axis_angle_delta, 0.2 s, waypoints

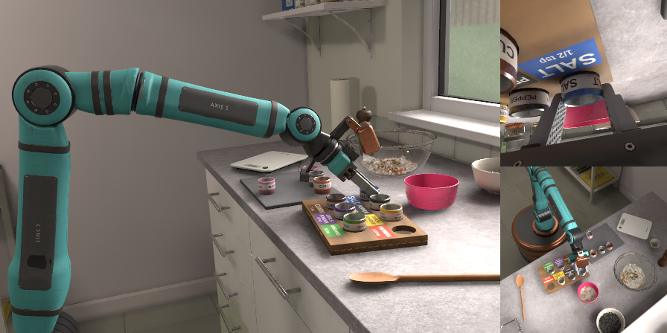R 768 -360 46, 57 -43 -71, 60 80 0, 44. Camera -75 -1156 410, 52 81 -25, 83 -56 -7

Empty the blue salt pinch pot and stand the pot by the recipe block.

position: 0.0 0.0 -0.1; rotation: 0.90 0.43 0.06 0.1; gripper: 5.7
